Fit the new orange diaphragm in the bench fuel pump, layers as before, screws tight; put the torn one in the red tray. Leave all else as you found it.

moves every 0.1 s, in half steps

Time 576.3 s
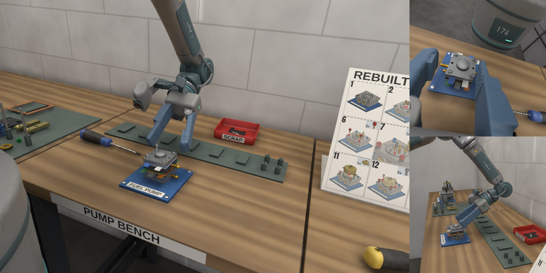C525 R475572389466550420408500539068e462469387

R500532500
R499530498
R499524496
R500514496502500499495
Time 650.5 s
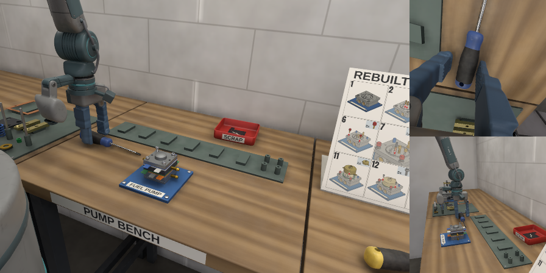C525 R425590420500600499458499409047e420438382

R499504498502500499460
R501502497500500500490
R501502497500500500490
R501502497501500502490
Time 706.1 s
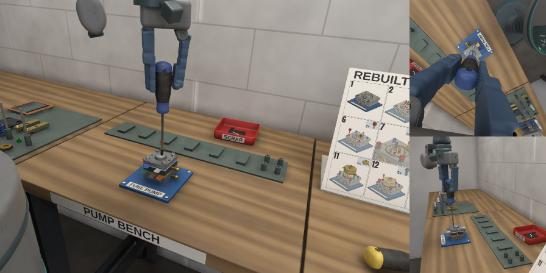C525 R480537377500600500406500466031e429408326

R519498476498380499500
R520496479499380497500
R520498485501378498500
R518496493502378499500
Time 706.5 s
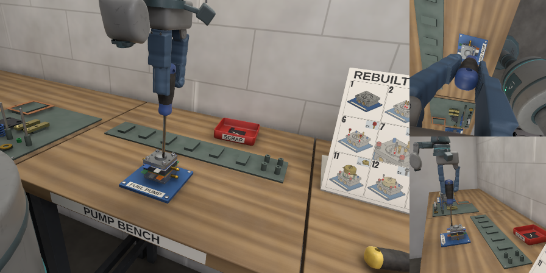C525 R484537373499600500465500407031e430408326

R516498501501380497500
R515496509501380498500
R510498510500386498500
R505502507500426498500
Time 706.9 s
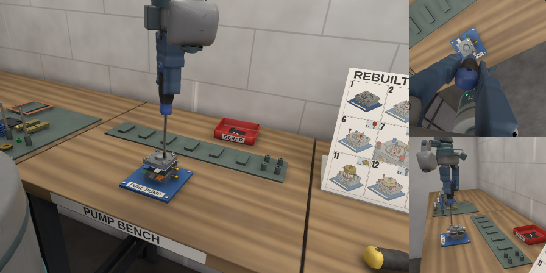C525 R487537375500600499544499410031e433409327

R499506502
R496506498503496499500
hold
R498498499500500500500
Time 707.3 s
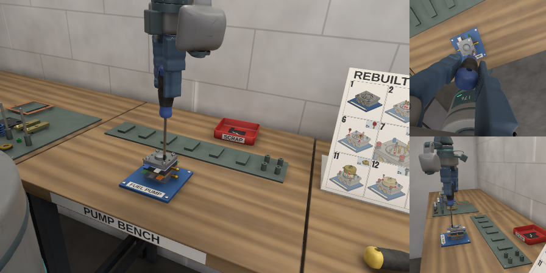C525 R487538375500600500548500412031e433410328

hold
hold
hold
hold
R496498495
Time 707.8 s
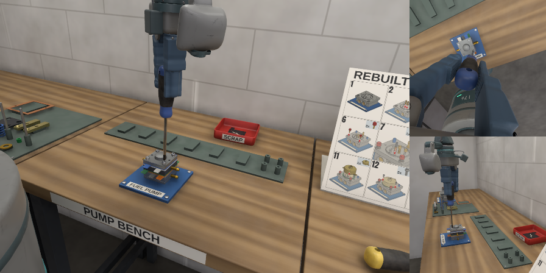C525 R488538375500600500548500412031e433410328

R496504495500498500500
R496508495500506500500
R492508493500550500500
R487504491500596500500
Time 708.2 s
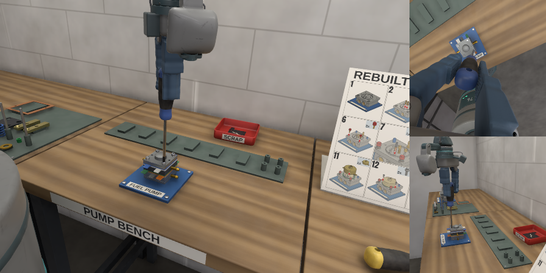C525 R487539375500600500537500407031e434410328

R482504491500622500500
R479504494500626502500
R478504499500628502500
R478504504501628502500
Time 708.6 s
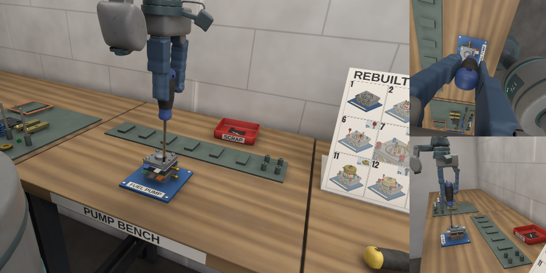C525 R483539373501600500443500418031e431409327

R481504508501628502500
R484504509501628502500
R486504512503628502500
R489504515504628502500
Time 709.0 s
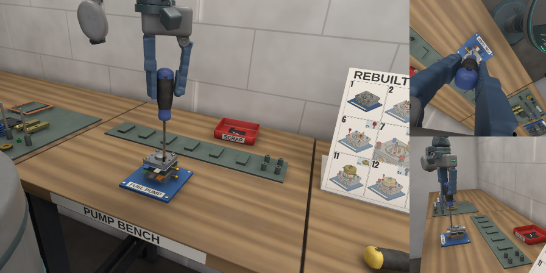C525 R480539376501600499400500494031e430409327

R495504517502628500500
R499504518502626500500
R502504516502626499500
R506504515504628498500
